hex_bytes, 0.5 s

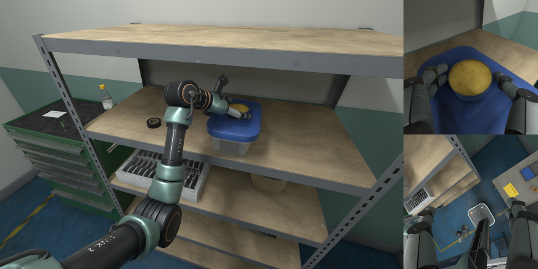R 387 208 53, 3 93 36, 66 26 -70, 126, tips 0 -75 146, 12 74 147, -12 74 147. L 120 285 546, 73 44 52, 54 9 -84, 85, tips 0 52 145, 12 -50 147, -12 -51 147. Camera 424, 0 58 81, 100 0 0

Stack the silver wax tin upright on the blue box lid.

8008008008008008000008008008008008008008008008007AE7F66158008008002E380086C80080079580280078A7FF
